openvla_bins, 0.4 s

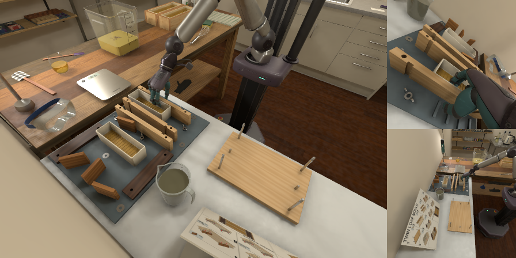R -144 -132 855, -6 65 76, -59 59 -55, 40, tips 15 20 124, 24 75 126, 7 75 125, -10 40 66, -22 39 59. Base. Camera 625, 5 -65 -76

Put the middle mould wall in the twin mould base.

128 118 116 128 128 128 102 128 128 128 128 127 128 128 127 128 128 128 128 128 128 128 128 128 128
